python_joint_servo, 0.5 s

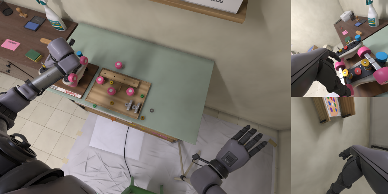R joints -26 1 136 124 21 -151, 443 -257 299, 75 -49 -44, 58 16 80, 96, tips 15 -12 123, 26 105 124, 5 106 125, -16 106 122, -40 102 103. L joints -12 56 103 22 -103 118, 326 631 204, 0 0 -100, 34 -94 0, 57, tips 15 2 125, 25 -95 125, 5 -44 74, -11 -40 66, -27 -38 60. Torso joints 602. Base. Head 33 69. Camera 207 30 869, 30 20 -93, 54 -84 0
right.servo_j([-0.462, 0.010, 2.374, 2.156, 0.365, -2.634])
right.gripper.move(0.096)
right.move_thumb(0.015, -0.012, 0.123)
right.move_index(0.026, 0.105, 0.124)
right.move_middle(0.005, 0.106, 0.125)
right.move_ring(-0.016, 0.106, 0.122)
right.move_little(-0.040, 0.102, 0.103)
left.servo_j([-0.210, 0.979, 1.790, 0.387, -1.806, 2.052])
left.gripper.move(0.057)
left.move_thumb(0.015, 0.002, 0.125)
left.move_index(0.025, -0.095, 0.125)
left.move_middle(0.005, -0.044, 0.074)
left.move_ring(-0.011, -0.040, 0.066)
left.move_little(-0.027, -0.038, 0.060)
torso.move(0.602)
base.move(0.000, 0.000, 0.000)
head.move(0.574, 1.201)

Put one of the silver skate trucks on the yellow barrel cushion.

right.servo_j([-0.463, 0.010, 2.374, 2.152, 0.367, -2.633])
left.servo_j([-0.216, 0.984, 1.794, 0.394, -1.803, 2.059])
left.move_thumb(0.014, 0.002, 0.125)
left.move_index(0.025, -0.095, 0.126)
left.move_middle(0.005, -0.043, 0.074)
base.move(-0.019, -0.016, -0.035)
head.move(0.572, 1.200)
